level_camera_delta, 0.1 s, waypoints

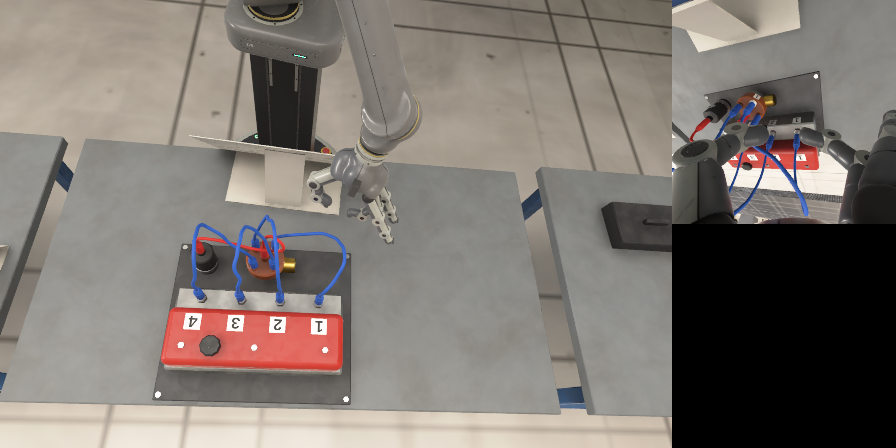R 93 805 412, -22 96 -17, 93 15 -32, 37, tips 0 -31 158, 30 125 157, 0 29 160, -30 124 157. Base. Camera 1055, 10 90 42, 99 -11 0

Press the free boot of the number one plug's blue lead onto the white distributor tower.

R504446539509459495501t500500500i500500500m500501500r500500499 B501500500
